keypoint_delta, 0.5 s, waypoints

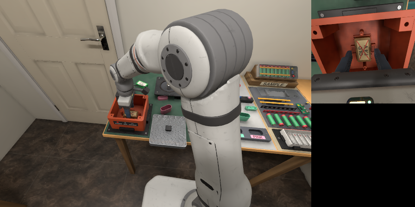R -123 525 429, 0 100 0, -11 0 -99, 52. Base. Head 8 48. Camera 579, 0 74 67, 100 0 0

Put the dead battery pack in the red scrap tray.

R500519500499501493501501507 B500500500
